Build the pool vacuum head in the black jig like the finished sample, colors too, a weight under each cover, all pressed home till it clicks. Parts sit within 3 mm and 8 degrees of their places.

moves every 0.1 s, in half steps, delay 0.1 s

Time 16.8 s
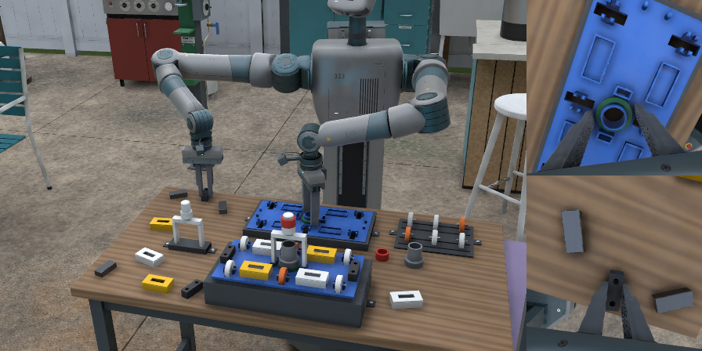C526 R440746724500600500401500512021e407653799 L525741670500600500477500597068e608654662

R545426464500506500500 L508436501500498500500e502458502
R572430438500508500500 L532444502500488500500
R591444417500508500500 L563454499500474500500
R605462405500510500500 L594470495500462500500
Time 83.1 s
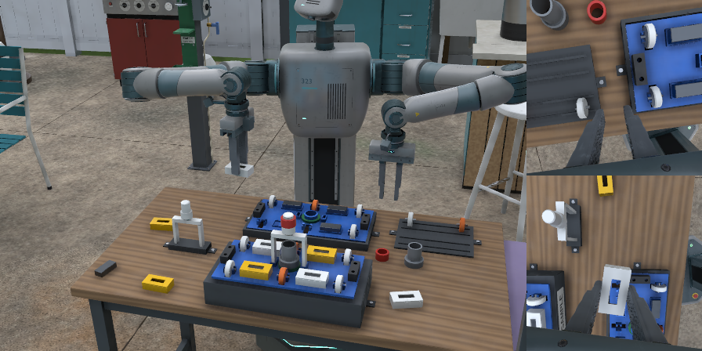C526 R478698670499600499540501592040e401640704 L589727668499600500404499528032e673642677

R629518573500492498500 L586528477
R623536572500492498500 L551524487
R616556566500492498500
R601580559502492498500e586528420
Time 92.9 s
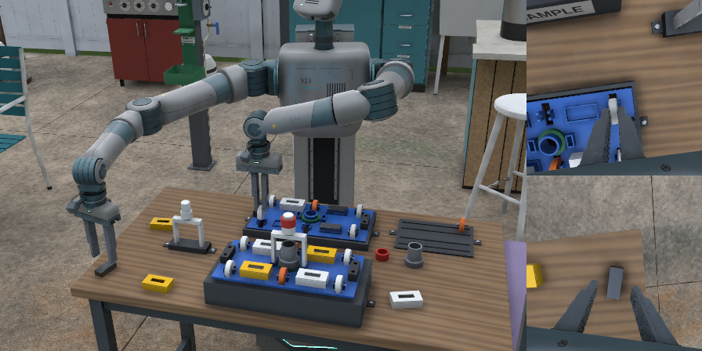C526 R379739619500600500415500553055e402665701 L487730666500600500404500528013e570643656

R501508504 L504512503
R501520504498496500500 L504524503
R501530504 L504530503
R502532502 L502528502
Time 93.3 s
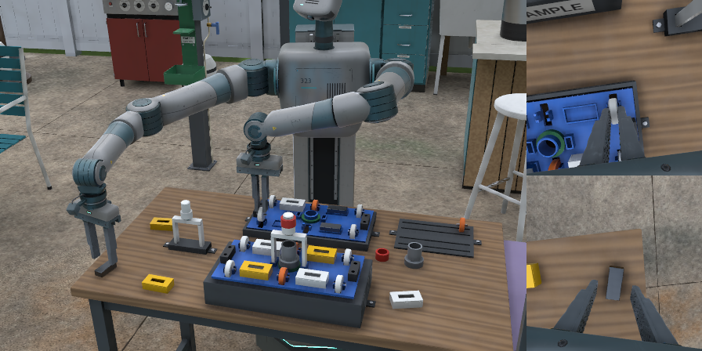C526 R378742619501600500414500551055e402666701 L488733666500600500404500528013e570645656

R502530502 L502528502
R504524503500500502500 L504532503
R504514503 L504536503
L502534500
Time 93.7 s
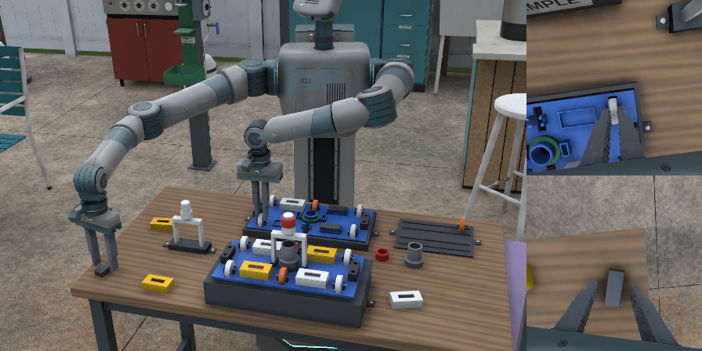C526 R378747619500600500414500551055e402669701 L487738667500600500404500528013e569648656

R502500502500500500500 L502532500
L502530500
L502516500e496506501
R500500498 L502502500
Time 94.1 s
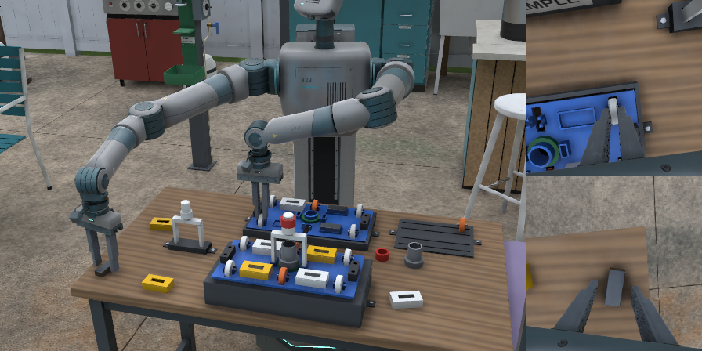C526 R378747619500600500414500551055e403669700 L487738667500600500404500528013e569649656

L504498501
hold
hold
hold
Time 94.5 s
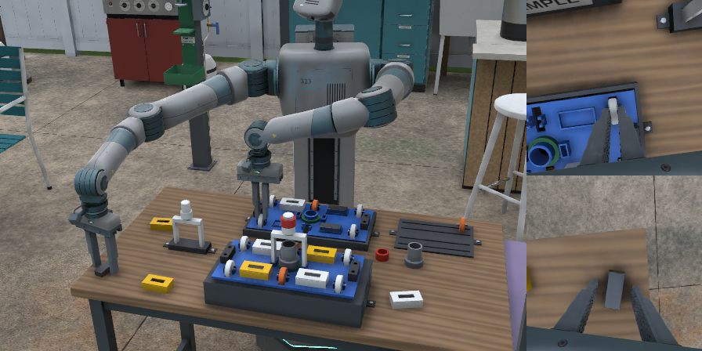C526 R378748618500600500414500551055e403669700 L487738667500600500404500528013e569648656

hold
hold
R504496503500500500460 L502498500500502500540
R504496503500500500460 L502498500500502500540
R504496503500500500460 L502498500500500500540
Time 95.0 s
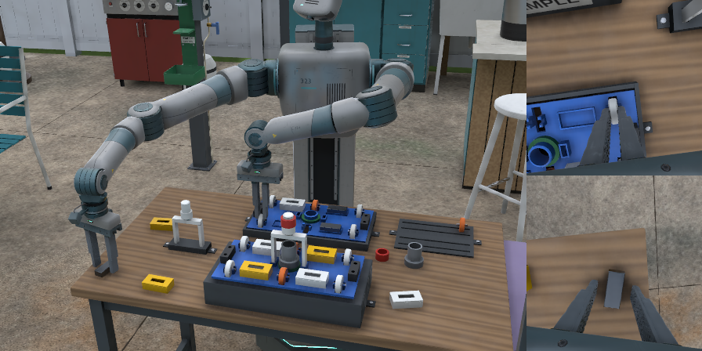C526 R378747619500600500414500551055e403669700 L488738666500600500404500528030e569647656

L502498502500500500513
R501498504500500500460
R501498504500500500475
hold
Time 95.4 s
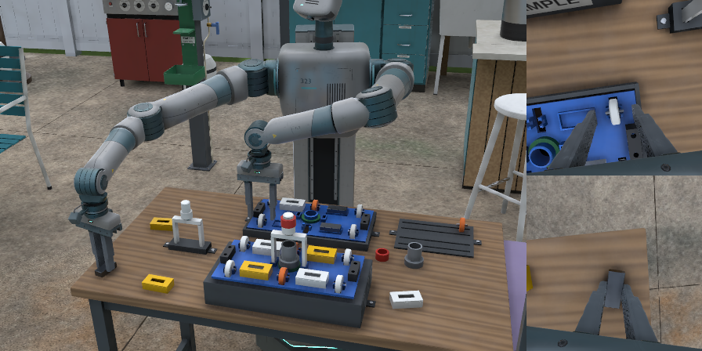C526 R378747619500600500414500551025e403669700 L488738666500600500404500529059e569648656

hold
L502498502
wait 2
R504482503 L502482502
R504462503500502500500 L504464501
R510426502500510502500 L511432494500508500500
R522396502500518502500e494446501 L523408484500518500500
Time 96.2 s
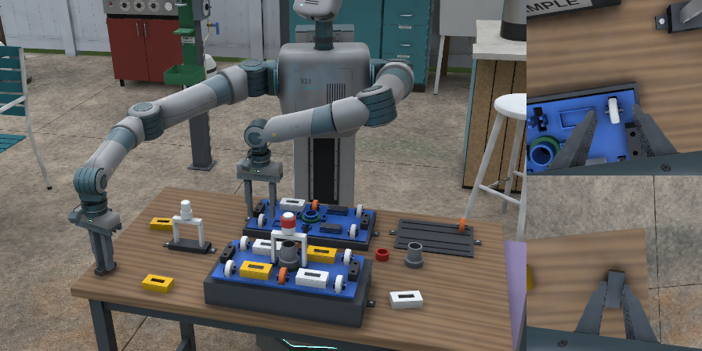C526 R378745619500600500414500552025e402667701 L487735666500600500404500529059e570645656

R549380501500526500500e493442505 L541398463500526500500e543448496
R575384500500530500500e495446505 L559404444500530500500e565452492
R604408501500532500500e495464505 L575420424500530500500
R624436500500532500500e499474504 L585438416500530500500
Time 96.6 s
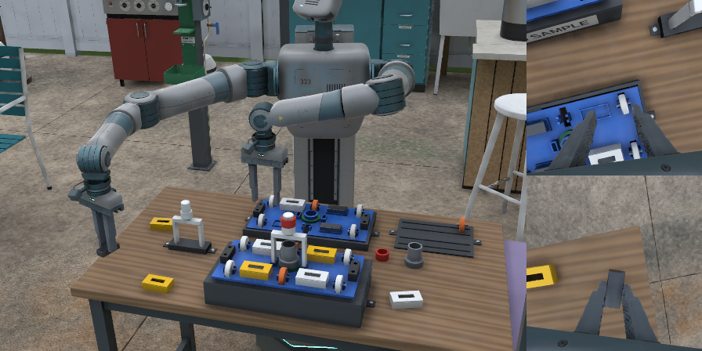C526 R386727618499600500423500564025e399657704 L494719660500600500409500542059e580636655

R637464505500534498500e502486498 L592456409500530500500
R643480510500534498500 L597468406500532498500
R645492517500534498500 L597476404500532498500
R647494521500534498500 L597480404500532500500
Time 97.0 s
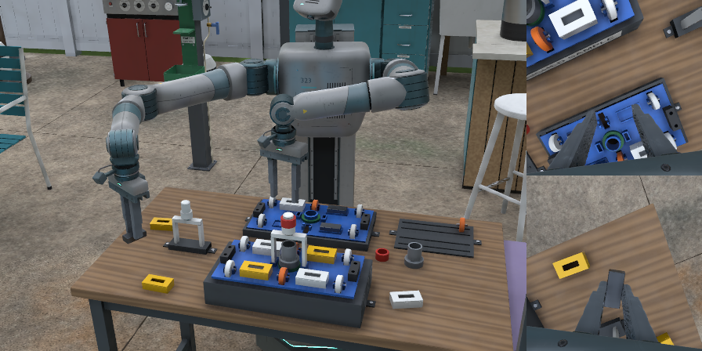C526 R408721619499600500437500577025e399655704 L509712644500600500418500558059e595635653

R646496525500534498500 L597486404500532500500
R647496531500534498500 L599492404498532500500e566514496
R646498535500532498500 L599494404498532500500e561512499
R643498541500532498500 L599498402498530500500e555512500
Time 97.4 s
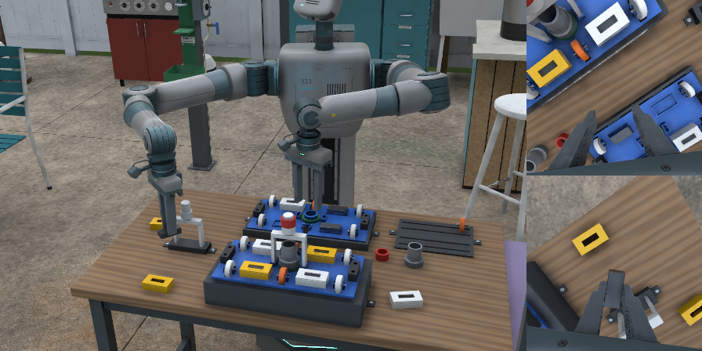C526 R431721623499600500453500588025e401655702 L524710628499600501430499572059e608637652

R640498548500532498500 L599500402498530500500
R639498552500534498500 L597504402498530500500
R638498558500534498500 L597506404498532500500
R635498563500534498500e530498467 L597512404498532500500
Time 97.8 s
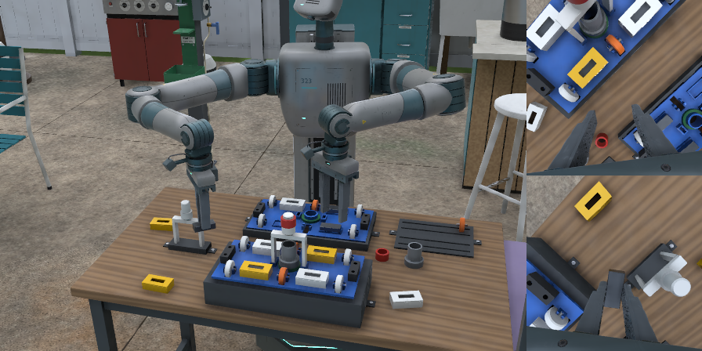C526 R454721630500600500470500595025e404655698 L540710611499600500444499583059e617640652

R632498569500534498500e535494464 L599516404498532500500
R629496573500534500500 L597520404498532500500
R626496578502534500500 L597528406498532500500
R623498582502534498500 L594536408498532500500e489534492
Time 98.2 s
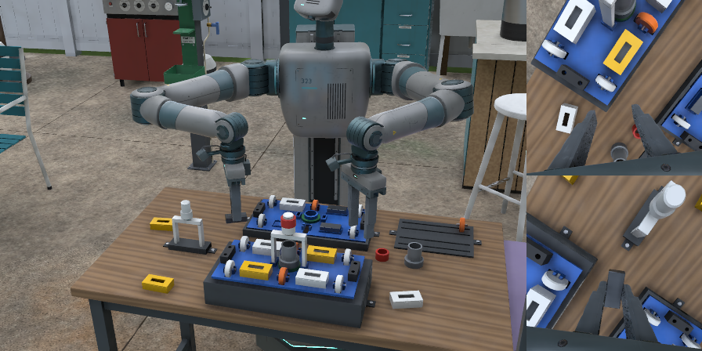C526 R476721641499600499489501599025e409654693 L556713595499600501460499592059e620645652

R620500587502534498500 L590548411498532500500e479536492
R614508588500534498500 L585560416498532498500
R602532586500532498500 L573578426498532500500
R588560575500532498500 L562592440498530500500
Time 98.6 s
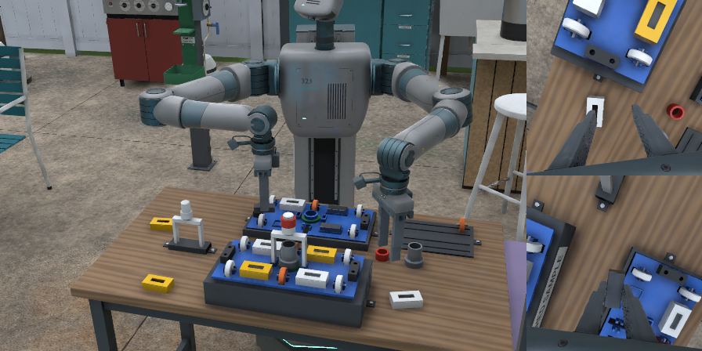C526 R495722655499600500509500600025e418654685 L571721580499600501478499597059e617652651

R561576556500532498500 L542594459498528500500
R535576533500528500500 L525584476496526499500
R516552515500520500500 L508554491496518499500
L502526500
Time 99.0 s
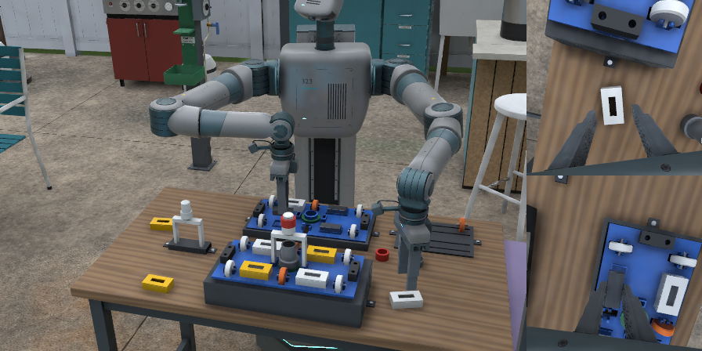C526 R505734663500600500526500597025e423662682 L578736573499600501494499600059e613661650

hold
hold
hold
hold
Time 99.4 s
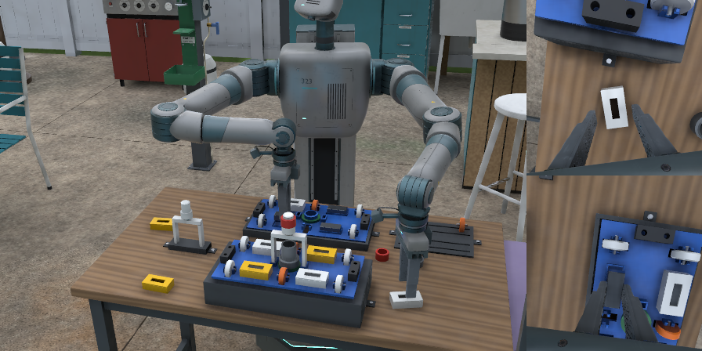C526 R505736663500600500528500596025e423663681 L578738572500600500496500600059e613662650

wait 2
R498498502 L499496506
R496498501
L499496506
hold
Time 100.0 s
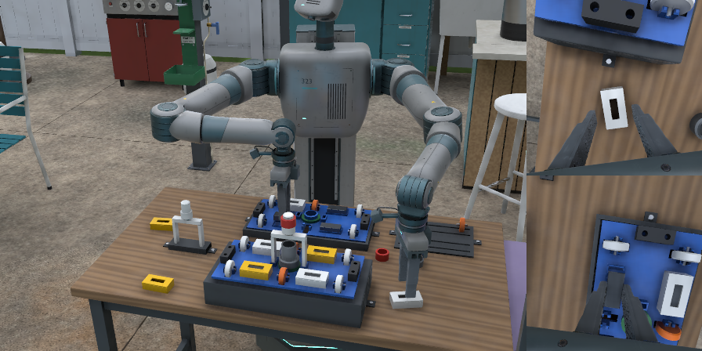C526 R505736663500600500528500596025e422663682 L578738573500600500496500600059e614662650

L499498504
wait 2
R500506502 L501510504500502500500
R500516502e500506500 L503522505
R500522500 L503536505
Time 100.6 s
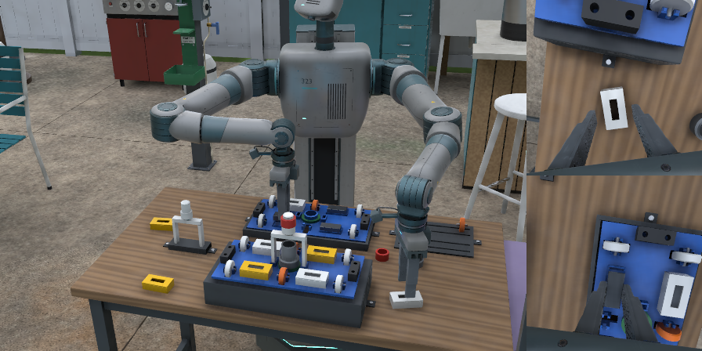C526 R505737663500600500528500596025e422663682 L578739573500600500496500600059e613663650

R500520500 L501544504
R500516502 L501540504
R500512502 L502530502
L502518502
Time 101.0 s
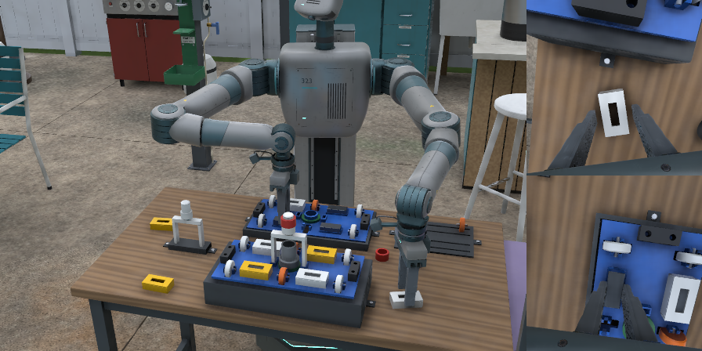C526 R505740663500600500528500596025e422665682 L578746573500600500497500600059e612667651

hold
hold
hold
hold
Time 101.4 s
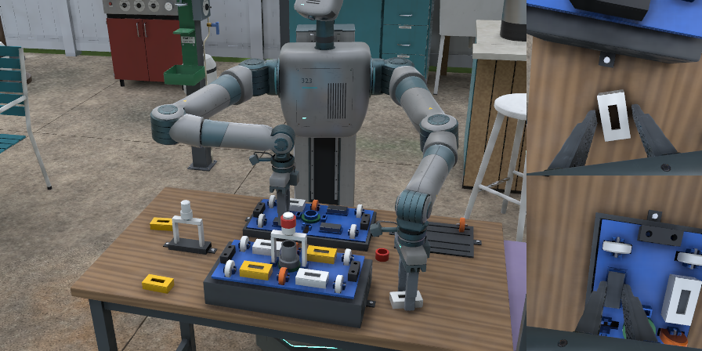C526 R504741663500600500528500596025e422665682 L578748573500600500497500600059e612668651

R500498502
hold
hold
L501496504
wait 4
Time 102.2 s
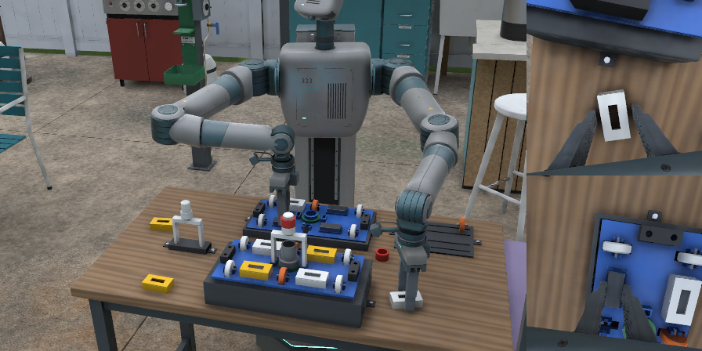C526 R504741663500600500528500596025e422665682 L578748573500600500497500600059e612668651

R500498502500500500534 L499498504500500500460
L499498504500500500460
L499498504500500500460
L501498504500500500490
L501498504500500500490
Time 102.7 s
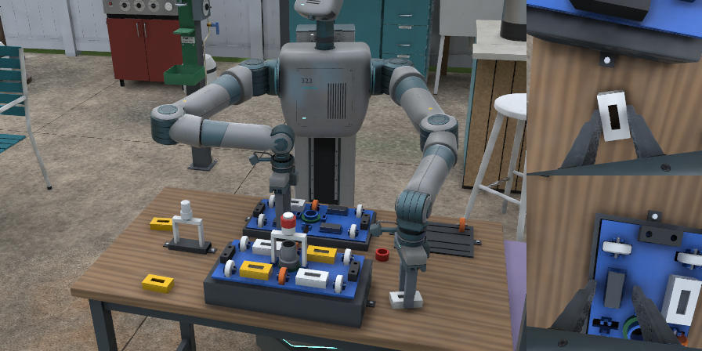C526 R504741663500600500529500596059e422665682 L578748573500600500497500600040e612668651

L501498504500500500490
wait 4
R502466502 L501482504
R498436500 L501462506
R477414483 L500426510500502500500
R450418464 L498396520500506500500
R419436442 L494380542500510500500
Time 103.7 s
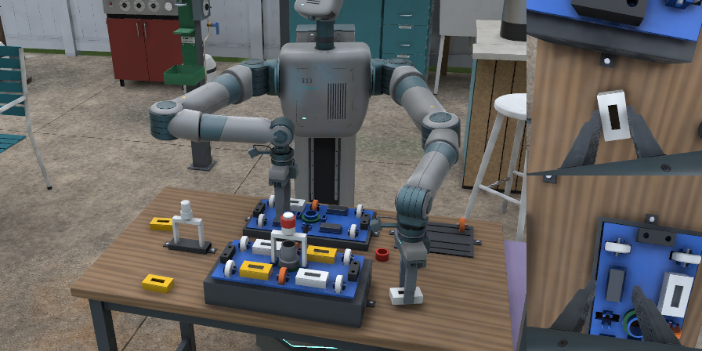C526 R503731662500600500528500596059e420658684 L578741573500600500497500600040e615662651

R398456426500502500500 L487382569500512500500e569426511
R387472418 L482404598502512500500e582436517
R384482413 L476428622502510500500
R382490413500502502500 L467458634502510500500
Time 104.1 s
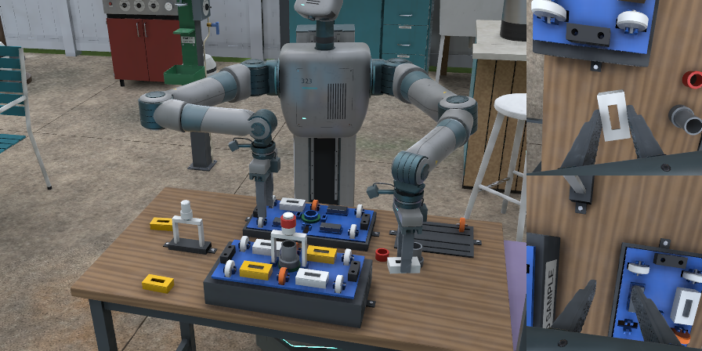C526 R486724649500600500529500596059e411656691 L576723584500600499504501600040e629651653

R382494413e475496524 L460478641502512500500
R382498413500502502500e483498517 L452492642504512501500
R382502413e490500510 L445496642504512501500
R380504413498502500500e495502505 L440500639504512501500
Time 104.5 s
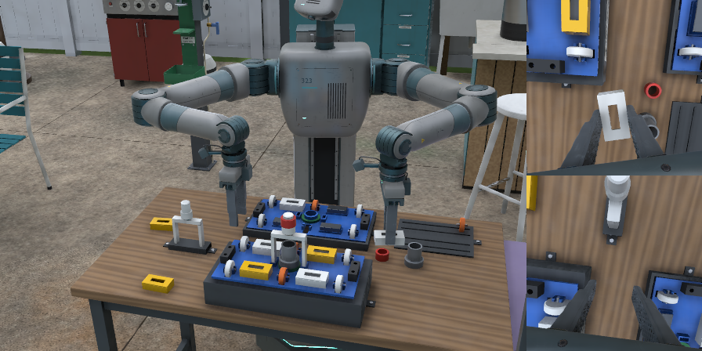C526 R467723635500600501530499595059e406655695 L569719606500600499510501599040e639648657

R380506413e503506496 L434500636502512500500
R382506413498502502500 L427498631502512500500
R382512413 L421500630502512500500e460494486
R384518413497502504500 L416504625504510501500e446496482
